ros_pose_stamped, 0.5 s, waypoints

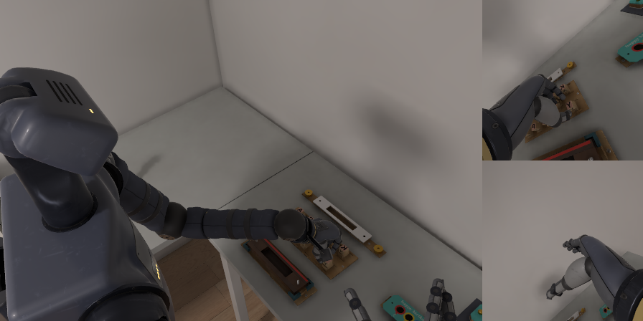R 418 -277 1305, 50 87 3, 85 -50 20, 96, tips 15 -12 123, 21 106 124, 4 106 125, -13 107 122, -28 104 102. L 542 73 881, 0 0 -100, -98 -18 0, 15, tips 15 -26 124, 16 -68 125, 6 -44 74, -10 -40 66, -21 -39 59. Camera 145 -516 1878, 24 70 -67, 90 -42 -12
right_pose: {position: {x: 0.4179, y: -0.2768, z: 1.3050}, orientation: {x: -0.565, y: -0.405, z: -0.655, w: 0.296}}
right_gripper: {position: 0.0960}
right_thumb: {thumb_x: 0.0149, thumb_y: -0.0120, thumb_z: 0.1231}
right_index: {index_x: 0.0211, index_y: 0.1056, index_z: 0.1242}
right_middle: {middle_x: 0.0039, middle_y: 0.1063, middle_z: 0.1253}
right_ring: {ring_x: -0.0125, ring_y: 0.1067, ring_z: 0.1216}
right_little: {little_x: -0.0281, little_y: 0.1044, little_z: 0.1022}
left_pose: {position: {x: 0.5418, y: 0.0728, z: 0.8809}, orientation: {x: -0.770, y: 0.638, z: 0.000, w: 0.000}}
left_gripper: {position: 0.0147}
left_thumb: {thumb_x: 0.0152, thumb_y: -0.0260, thumb_z: 0.1241}
left_index: {index_x: 0.0156, index_y: -0.0678, index_z: 0.1252}
left_middle: {middle_x: 0.0062, middle_y: -0.0437, middle_z: 0.0743}
left_ring: {ring_x: -0.0097, ring_y: -0.0398, ring_z: 0.0657}
left_little: {little_x: -0.0209, little_y: -0.0387, little_z: 0.0593}

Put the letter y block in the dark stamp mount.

right_pose: {position: {x: 0.4176, y: -0.2769, z: 1.3051}, orientation: {x: -0.565, y: -0.405, z: -0.655, w: 0.296}}
left_pose: {position: {x: 0.5451, y: 0.0730, z: 0.8538}, orientation: {x: -0.770, y: 0.639, z: -0.001, w: 0.000}}
left_gripper: {position: 0.0152}
left_thumb: {thumb_x: 0.0153, thumb_y: -0.0257, thumb_z: 0.1242}
left_index: {index_x: 0.0154, index_y: -0.0682, index_z: 0.1252}
left_middle: {middle_x: 0.0061, middle_y: -0.0438, middle_z: 0.0749}
left_ring: {ring_x: -0.0098, ring_y: -0.0396, ring_z: 0.0659}
left_little: {little_x: -0.0207, little_y: -0.0387, little_z: 0.0595}
